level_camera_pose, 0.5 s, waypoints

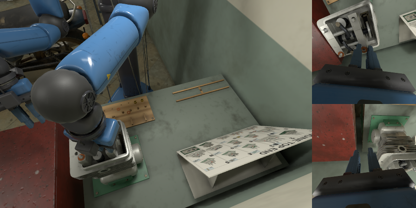R -367 439 223, 22 91 -36, 85 0 52, 23. L -126 405 134, 0 100 2, 98 0 -18, 16. Base. Camera 714, 0 84 54, 100 -1 0
R408610306522591464585500552023 L468601284500600502598500482016 B500500500

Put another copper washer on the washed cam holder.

L468605283500600502598500482000
